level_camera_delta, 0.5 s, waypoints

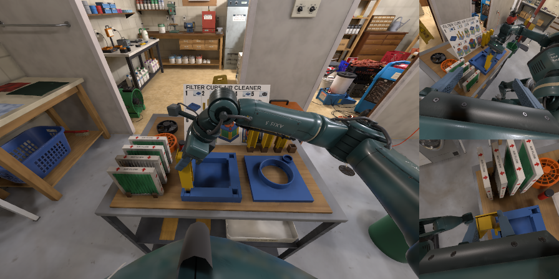R -82 328 282, -53 85 2, 3 -1 100, 36. L -357 84 161, 76 52 38, 46 -1 -89, 110. Base. Head -4 41. Camera 549, 0 66 75, 100 0 0

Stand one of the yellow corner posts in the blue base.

R495519505499499499494 L500500500 B500500500
